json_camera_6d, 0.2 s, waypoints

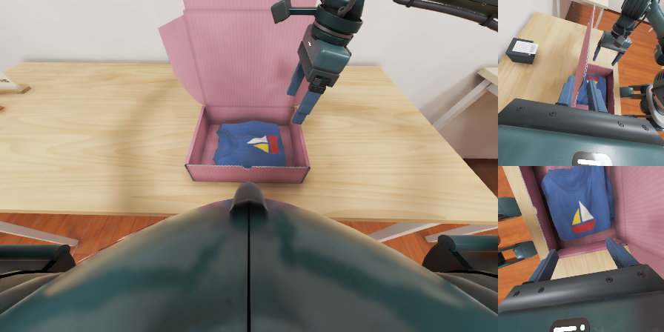R 101 -137 361, -21 55 81, 3 -82 57, 90. L -131 -340 292, 82 35 46, -2 81 -58, 24. Base. Head 0 55. Camera 1167, 0 -57 -82
{"right": {"position": [0.101, -0.137, 0.361], "rotation": [-0.978, -0.138, -0.155, 0.026, -0.821, 0.570], "gripper": 0.090}, "left": {"position": [-0.131, -0.340, 0.292], "rotation": [0.579, -0.465, -0.670, -0.018, 0.814, -0.581], "gripper": 0.024}, "base": [0.000, 0.000, 0.000], "head": [-0.001, 0.959]}

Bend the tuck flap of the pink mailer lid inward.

{"right": {"position": [0.101, -0.137, 0.361], "rotation": [-0.978, -0.138, -0.155, 0.026, -0.821, 0.570], "gripper": 0.090}, "left": {"position": [-0.112, -0.334, 0.301], "rotation": [0.577, -0.466, -0.671, -0.016, 0.814, -0.580], "gripper": 0.024}, "base": [0.000, 0.000, 0.000], "head": [0.000, 0.959]}
